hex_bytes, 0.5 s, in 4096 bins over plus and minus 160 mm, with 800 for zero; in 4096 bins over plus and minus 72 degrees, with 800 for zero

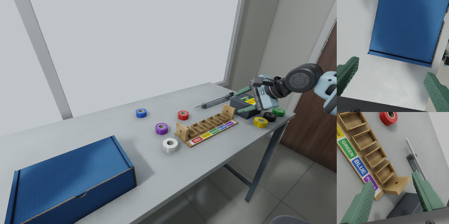R 280 265 537, -44 66 61, -15 -72 68, 58. L -353 211 209, 17 98 12, 58 0 -81, 100. Base. Head -34 30. Camera 1201, 0 50 87, 100 0 0

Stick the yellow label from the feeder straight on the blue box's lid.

1B97816647127D06DB79D8028027FB800800800182800800800800800
